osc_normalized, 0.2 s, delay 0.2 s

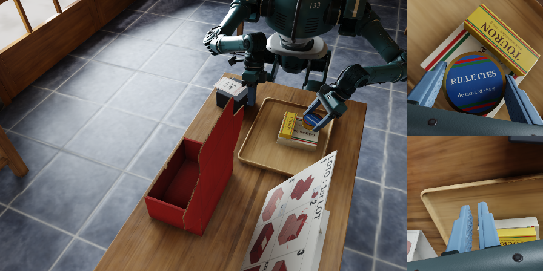R 590 -68 132, 25 8 -96, -97 7 -25, 9. L 572 148 81, 28 -48 -83, -87 -50 0, 71. Base. Camera 1523 118 925, -65 -26 -71, -34 94 -4

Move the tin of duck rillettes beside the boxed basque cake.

[0.000, 0.000, 0.000, 0.000, 0.000, 0.000, 0.82, 0.011, -0.015, -0.066, 0.000, 0.000, 0.000, -0.11, 0.000, 0.000, 0.000]
